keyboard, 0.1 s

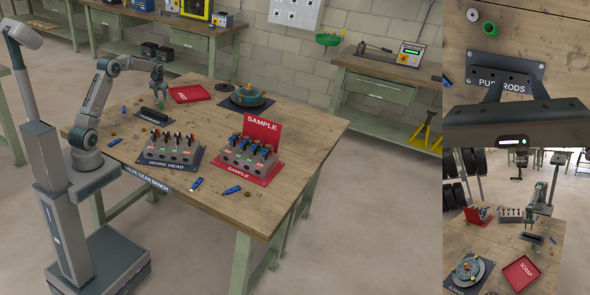R -335 931 1967, 7 98 20, 95 0 -32, 48. Base. Camera 2050, 3 55 83, 100 -6 0

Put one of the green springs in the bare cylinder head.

> a4 f7 w23 i1
